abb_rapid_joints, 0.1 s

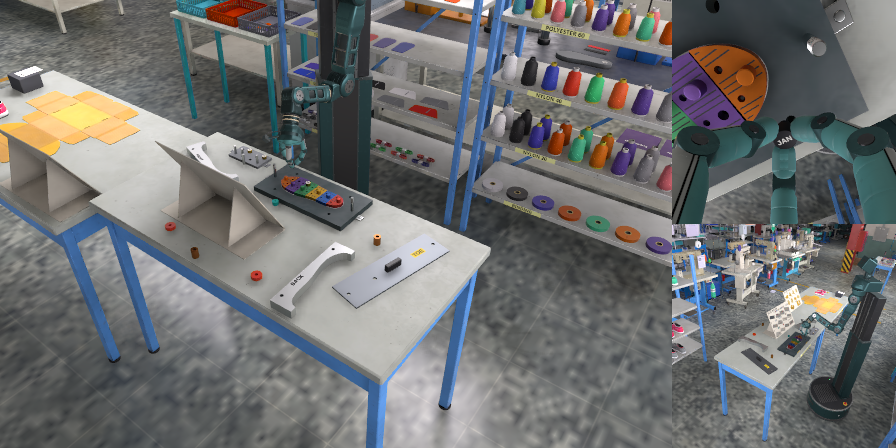R joints 49 5 102 20 -73 148, 362 -264 81, -1 1 -100, -96 29 1, 12, tips 0 -14 152, 13 7 152, -13 7 152. Torso joints 822. Base. Camera 2155 -346 1204, -78 10 -62, 14 99 -1
MoveAbsJ [48.6,5.3,101.7,20.5,-73.1,148.4], vmax, fine, tool0;
g_MoveTo 12.1;
Set_thumb [0.0,-13.7,151.8];
Set_index [12.8,7.4,151.8];
Set_middle [-12.6,7.3,151.8];
Set_torso [821.5];
Set_base [0.0,0.0,0.0];

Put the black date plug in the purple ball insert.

MoveAbsJ [42.2,8.8,96.6,18.1,-69.6,152.4], vmax, fine, tool0;
g_MoveTo 0.1;
Set_thumb [0.0,-1.6,145.4];
Set_index [-2.0,-0.9,143.1];
Set_middle [2.8,-1.4,142.4];
